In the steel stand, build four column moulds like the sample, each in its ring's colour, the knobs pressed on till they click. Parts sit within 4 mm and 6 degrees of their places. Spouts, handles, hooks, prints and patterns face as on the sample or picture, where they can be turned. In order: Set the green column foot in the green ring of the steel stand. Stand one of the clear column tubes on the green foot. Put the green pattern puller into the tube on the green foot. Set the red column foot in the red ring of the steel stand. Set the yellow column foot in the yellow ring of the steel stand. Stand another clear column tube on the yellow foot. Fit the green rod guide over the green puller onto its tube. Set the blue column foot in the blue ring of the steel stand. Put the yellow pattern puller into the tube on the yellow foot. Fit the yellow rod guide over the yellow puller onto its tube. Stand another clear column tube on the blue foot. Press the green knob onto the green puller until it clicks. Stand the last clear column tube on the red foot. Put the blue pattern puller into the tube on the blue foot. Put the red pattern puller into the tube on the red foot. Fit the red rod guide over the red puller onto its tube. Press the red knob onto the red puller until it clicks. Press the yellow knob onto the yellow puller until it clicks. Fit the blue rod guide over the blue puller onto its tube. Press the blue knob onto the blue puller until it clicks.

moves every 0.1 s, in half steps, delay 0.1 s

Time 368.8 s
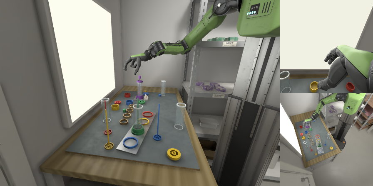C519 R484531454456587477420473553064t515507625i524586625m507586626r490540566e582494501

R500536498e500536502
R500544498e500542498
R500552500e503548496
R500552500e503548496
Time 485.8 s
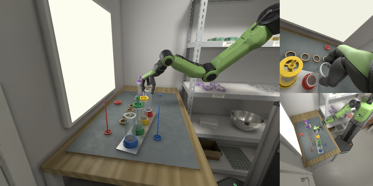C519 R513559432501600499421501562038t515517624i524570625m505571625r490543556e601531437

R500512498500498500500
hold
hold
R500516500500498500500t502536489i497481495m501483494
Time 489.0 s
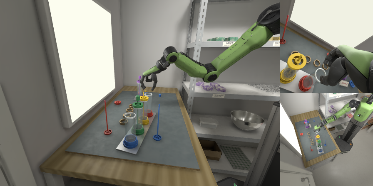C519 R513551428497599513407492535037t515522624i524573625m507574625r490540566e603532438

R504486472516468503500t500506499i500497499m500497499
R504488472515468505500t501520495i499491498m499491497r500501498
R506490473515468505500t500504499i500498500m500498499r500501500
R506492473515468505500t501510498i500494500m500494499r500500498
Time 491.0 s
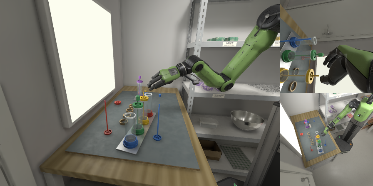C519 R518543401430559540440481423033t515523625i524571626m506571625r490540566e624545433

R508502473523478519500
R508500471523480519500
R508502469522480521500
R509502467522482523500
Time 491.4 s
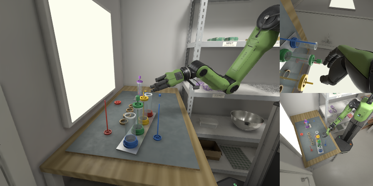C519 R519542394416541537455488411033t515523625i524571626m506571625r490540566e630547429

R510502463524484523500
R510502459523484525500
R512508451521486527500
R512516443519490528500
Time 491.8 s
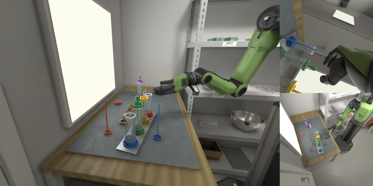C519 R521542385407518532467497406033t515523625i524571626m506571625r490540566e637550421

R511532445515494526500
R511548455510496520500
R507534477506498511500
R503512495501500504500
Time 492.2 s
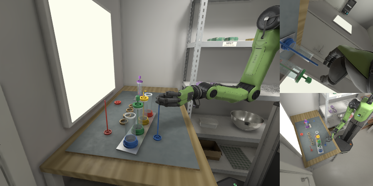C519 R523549376404501529471500404033t515523625i523571626m506571625r490540566e643552411

hold
R500500500
R500500500t500505500i500495500m500496500
R502508500t500506500i500494500
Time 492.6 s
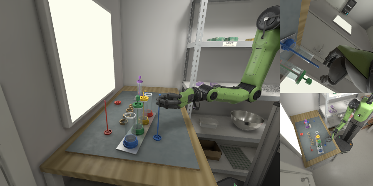C519 R523549376404501529471500404031t515524625i523570626m506570625r490540566e643552411

R502520500502500500500t500506500i500494500m500495500
R502530500t500505500i500494500m500495500
R502536500t500505500i500494500m500496500
R500536500t500504500i500494500m500495500
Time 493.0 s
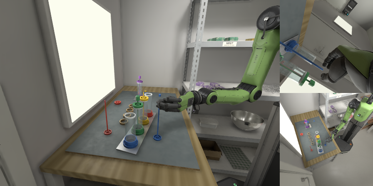C519 R523555376404500529471500404017t515531625i524562626m506564625r490540566e644552411

R500528500t500505500i500494500m500495500
R500514500t500505500i500494500m500495500
Rt500505500i500494500m500495500
Rt500505500i500493500m500495500
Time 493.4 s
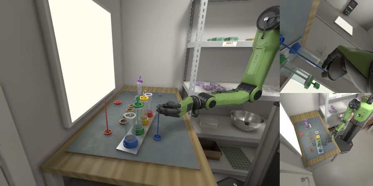C519 R523559376404500529471500404005t515536625i524555626m506558625r490540566e644552411

R500500500t500502500i500497499m500495500
Rt500500499i500499499m500495500
Rt500503499i499498499m500497500
Rt501509498i499494499m500499499r500501499
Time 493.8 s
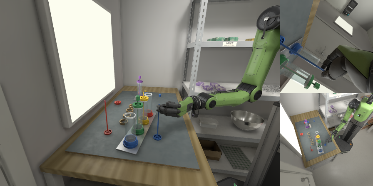C519 R523559376404500529471500404003t515536625i524554626m506554626r490540566e644552411

Rt501511498r500500497
Ri499494498
Rm500498498r500500497
Rm500497498r500500497
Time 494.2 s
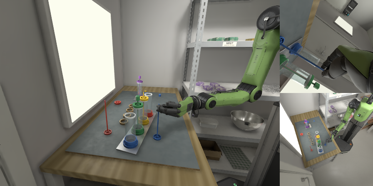C519 R523559376404500529471500404001t515538625i525553626m506555625r490540563e644552411

hold
R500496500
R500470500r500501499
R498440500
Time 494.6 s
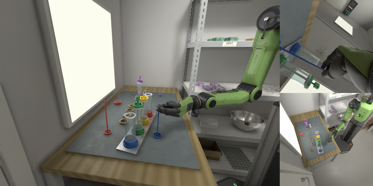C519 R523556376404500529471500404001t515538625i525553626m506555625r490540560e644552411

R495420497500500502500
R489408496499500504500
R479404494499500504500
R469408490499500504500
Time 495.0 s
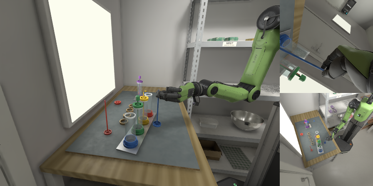C519 R520537375404499529471499404001t515538625i525553626m506555625r490541560e639551410

R458414485r500501499
R449420481498502502500
R439430477498502500500
R430442473500502498500
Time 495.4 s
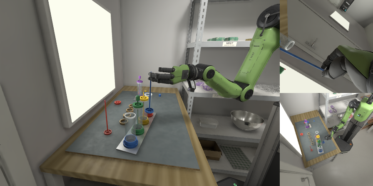C519 R509520372405498530470498405001t515538625i525553626m506555625r490542559e624548404

R421454469501500496500
R421470467501500496500
R440506473501500496500
R467536483
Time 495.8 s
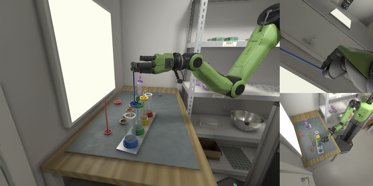C519 R493514366405501531469500405001t515538625i525553626m506555625r490542559e608540398

R487532491
hold
R502502498
hold
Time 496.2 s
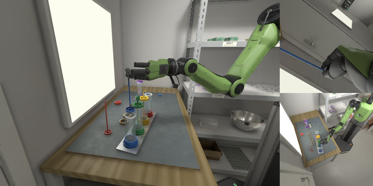C519 R491518365405501530470500405001t515538625i525553626m506555625r490542559e608540397

hold
hold
R502502498491500502500t502509497
R504502499483500505500
R504502499487500503500
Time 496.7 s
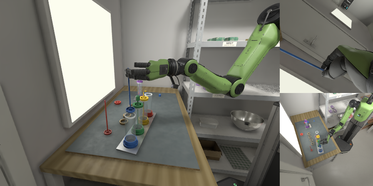C519 R492519364405501530470495405001t515538625i525553626m506555625r490542559e609541398

hold
hold
hold
R500504500
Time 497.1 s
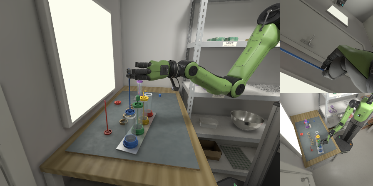C519 R492519364405501530470491405001t515538625i525553626m506555625r490542559e610541398

R500510500
R500516500
R500522500
R500538500
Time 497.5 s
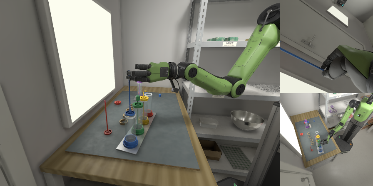C519 R492521364405501530470491405001t515538625i525553626m506555625r490542559e610541398

R500556500
R500574498500500498500
R500588498
R500592498
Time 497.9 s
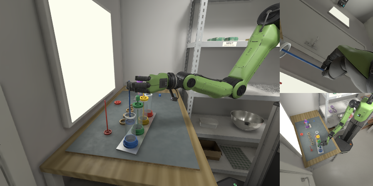C519 R492535364405502530470491405001t515538625i525553626m506555625r490542559e613543399

R502586498
R502568500
R502552500
R500534500
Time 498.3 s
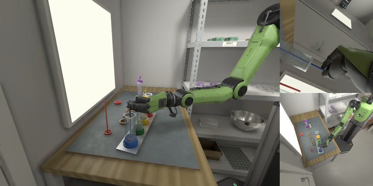C519 R492552364405502530470491405001t515538625i525553626m506555625r490542559e613543399

R500520498
R500508498
hold
R500500500
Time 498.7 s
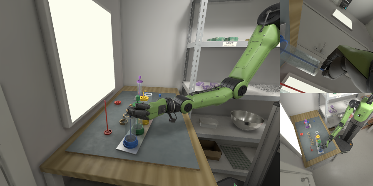C519 R492556364405502530470491405001t515538625i525553626m506555625r490542559e613543398

hold
Rt502507498i499496499m500497499
Rt501502500i500499500m500499500
Rt500499500i500501500m500501500
Rt500498500i500502500m500502500
Rt500497500i500503500m500504500
Rt500496500i500505500m500505500
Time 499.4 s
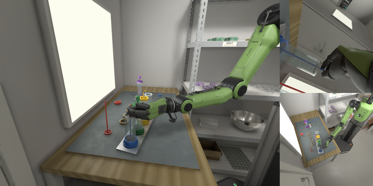C519 R492556364405502530470492405006t515535625i525555626m507558625r490542559e613543398

Rt500490499i500513499m500511500r500499503
Rt500488499i499515499m500513500r500499505
Rm500509500r500499505
Rt500495500r500499504
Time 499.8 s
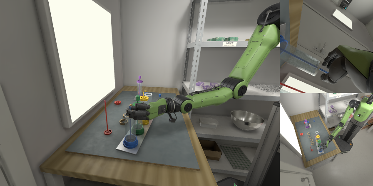C519 R492556364405502530470492405031t515524624i524570625m507570625r490541563e613543398

Ri500501500
Rr500500502
R500494500r500500501
R500466500500500502500
R501436506497500504500
